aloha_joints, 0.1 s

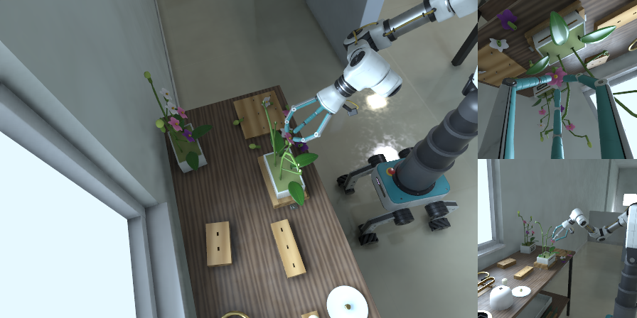R joints 47 19 -56 120 17 -103 25, 630 -17 224, 65 6 -76, 59 59 55, 29, tips 0 -21 199, 18 10 199, -18 10 199. Torso joints 402. Base. Camera 812 496 1079, 1 -48 -88, -98 18 -10
[0.815, 0.335, -0.982, 2.087, 0.295, -1.798, 0.440, 0.17, 0.000, -0.021, 0.199, 0.018, 0.010, 0.199, -0.018, 0.010, 0.199, 0.402, 0.000, 0.000, 0.000]

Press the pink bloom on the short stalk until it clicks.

[0.927, 0.365, -1.008, 2.047, 0.483, -1.809, 0.170, 0.09, 0.000, -0.014, 0.198, 0.009, 0.005, 0.197, -0.010, 0.006, 0.197, 0.402, 0.000, 0.000, 0.000]
